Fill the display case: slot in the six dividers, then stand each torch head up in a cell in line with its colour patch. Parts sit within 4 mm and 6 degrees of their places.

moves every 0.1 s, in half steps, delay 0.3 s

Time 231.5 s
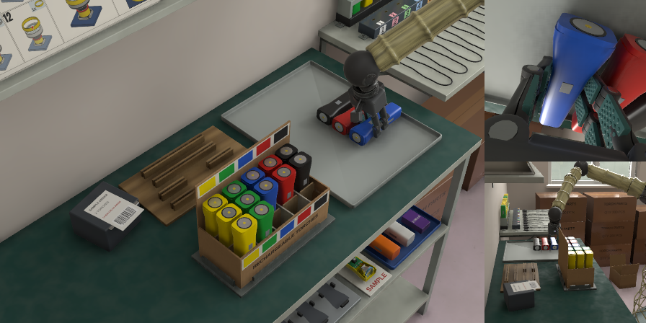C544 R581822622525594524431500572039e667704627

R499480498500500500504
R499460498e516490501
R497434490500502504500e528482501
R493418474500508509500e537476501
R482418444500516522500e541476501
R473434413500524536500e538482500
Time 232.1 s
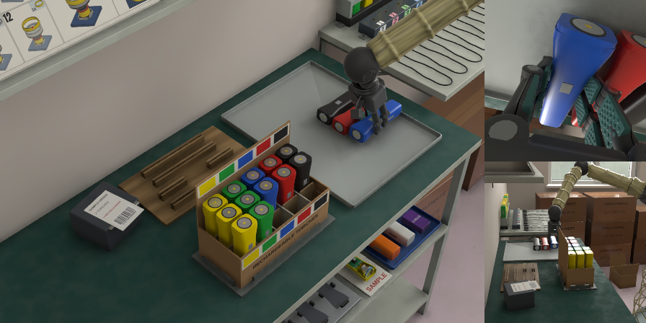C544 R581818623525594524431500572040e668703627

R469442397501530542500e534484500
R468444395500532543500e527486500
R468444395498530544500e521484498
R467446393496530545500e510480493
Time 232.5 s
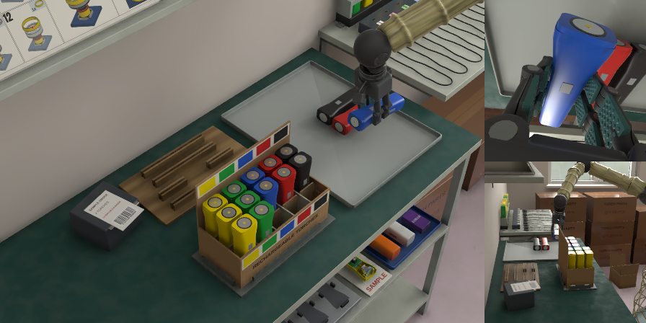C544 R577802611512597522440489580040e677698627

R467444393499530546500e499476489
R467444393499530546500e486470485
R467446393499530546500e471464479
R466446394499530546500e454460472
